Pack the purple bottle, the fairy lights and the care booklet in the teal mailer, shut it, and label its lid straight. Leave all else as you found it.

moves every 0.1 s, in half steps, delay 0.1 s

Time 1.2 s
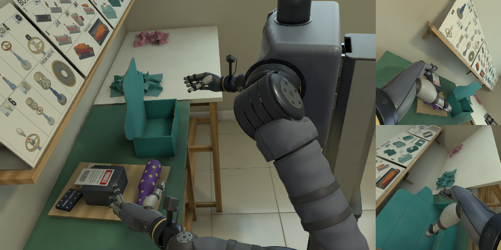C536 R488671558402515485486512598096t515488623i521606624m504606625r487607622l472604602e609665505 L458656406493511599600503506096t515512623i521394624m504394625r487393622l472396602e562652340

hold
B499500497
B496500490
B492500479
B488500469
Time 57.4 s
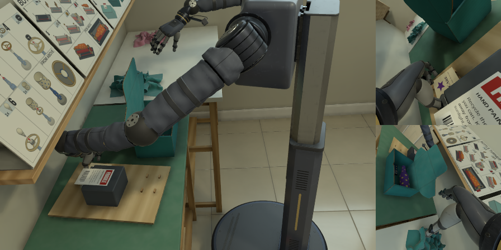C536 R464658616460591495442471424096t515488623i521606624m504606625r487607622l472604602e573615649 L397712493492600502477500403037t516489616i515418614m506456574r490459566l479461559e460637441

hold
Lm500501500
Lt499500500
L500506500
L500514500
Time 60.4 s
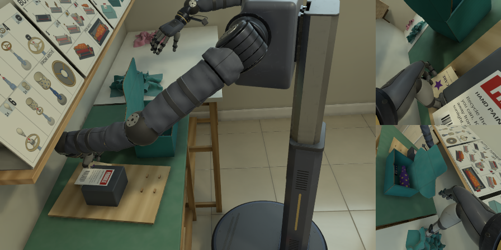C536 R464658616460591495442471424096t515488623i521606624m504606625r487607622l472604602e573615649 L397713493492600502477500403033t516486612i515421612m506456568r490459560l479460555e460637442

hold
Lt500490498i501510497m500499498l500499499
L500496503500500503500
L505480509504500515500t500488498i501512497m500499498r499499498l500499499
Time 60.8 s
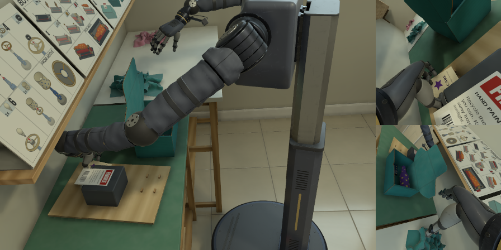C536 R464658616460591495442471424096t515488623i521606624m504606625r487607622l472604602e573615649 L397712493491600502477500403033t516486611i515420612m506456566r490458559l478459553e460637442

L511464517508500529500
L521454517510500535500e534490414
L530450515512502537500e536484417
L534448504513500536500t500487497m500500498r500500499l500500499e542480418
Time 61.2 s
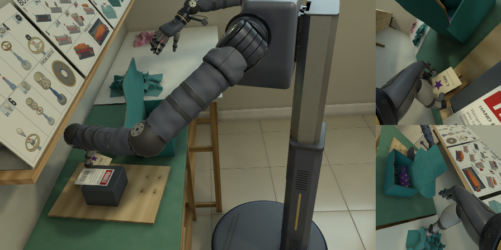C536 R464658616460591495442471424096t515488623i521606624m504606625r487607622l472604602e573615649 L399704497471595507477500403033t516486611i515420612m506455564r490457557l478459552e465636429

L535442492515500534500
L535432480521500527500
L536424468525500518500
L540420457520500509500
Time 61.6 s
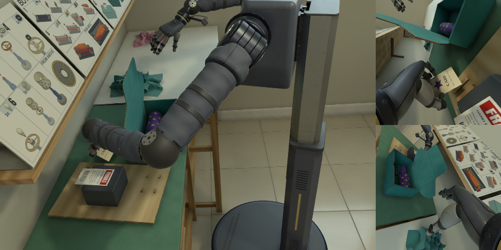C536 R464658616460591495442470424096t515488623i521606624m504606625r487607622l472604602e573615649 L406690495450585519477508403033t515486611i515420612m506455563r490457556l478459551e474631411

L544420452
L550422450504500499500
L558428454
L570440459
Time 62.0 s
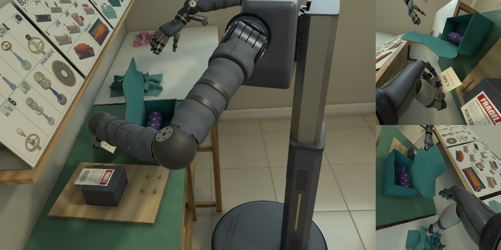C536 R464658616460591495442470424096t515488623i521606624m504606625r487607622l472604602e573615649 L416673485448582524477514404033t515486611i515420612m506455562r490457556l478459551e485619397

L581452473
L585472506499498496500
L583494539498496491500
L567510561500494490500
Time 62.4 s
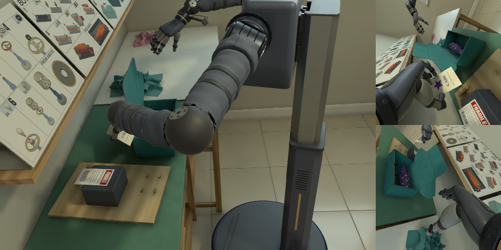C536 R464657616460591495442471424096t515488623i521606624m504606625r487607622l472604602e573615649 L433665482449583523478514403033t515486611i515420612m506455562r490457556l478459551e494602388

L552518571500494490500
L543524579498494488500
L538530585497492487500
L533534592496492488500e458606559
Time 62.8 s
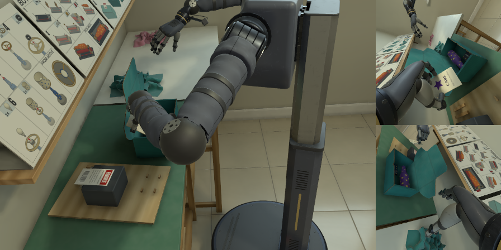C536 R464658616460591495442471424096t515488623i521606624m504606625r487607622l472604602e573615649 L445669498455587520483514402033t515486611i515420612m506455562r490457556l478459551e490611391

L530536594493492488500
L524540594489490486500
L523546592485490484500
L518548583485492484500
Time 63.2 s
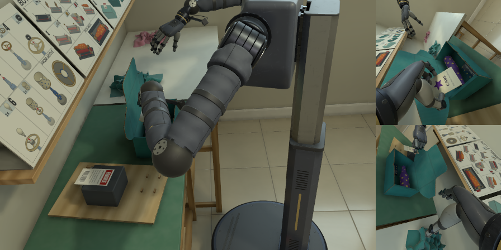C536 R464658616460591495442471424096t515488623i521606624m504606625r487607622l472604602e573615649 L451678517463592512491509401033t515486611i515420612m506455562r490457556l478459551e481634407

L515546573484494487500
L510532548488496492500
L506512521
L501502502
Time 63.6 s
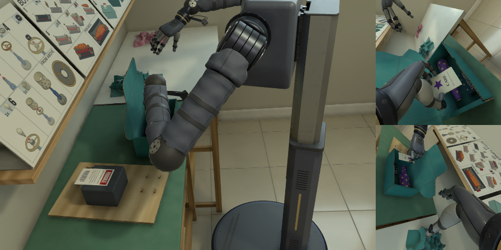C536 R464658616460591495442471424096t515488623i521606624m504606625r487607622l472604602e573615649 L454686530471596501496499400033t515486611i515420612m506455562r490457556l478459551e476648427

hold
hold
hold
L500524500
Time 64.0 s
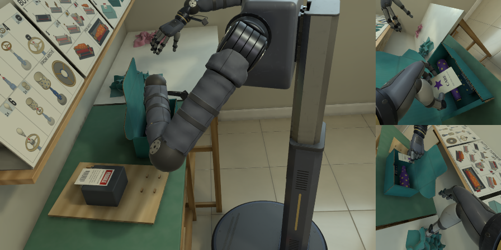C536 R464658616460591495442471424096t515488623i521606624m504606625r487607622l472604602e573615649 L454687530471596501495500400033t515486611i515420612m506455562r490457556l478459551e476648427

L500548500
L500560500
L500558500
L502560499t499487497i502513496
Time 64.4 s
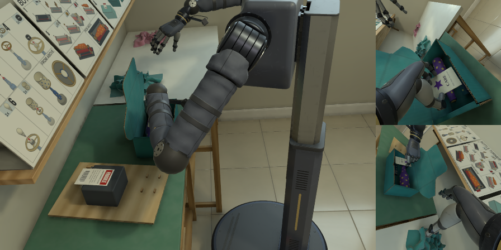C536 R464658616460591495442471424096t515488623i521606624m504606625r487607622l472604602e573615649 L454696530471596501495500400033t515486611i515420612m506455562r490457556l478459551e478651427

L500558500
L500546500
L502532499
L502522499
